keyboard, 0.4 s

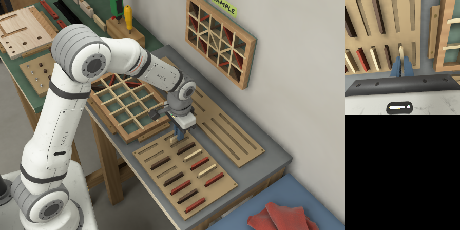R 24 1013 810, 0 100 0, -56 0 83, 7. Camera 1049, 0 75 66, 100 0 0

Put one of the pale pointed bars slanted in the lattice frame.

> a41 r17 w44 e10 x7
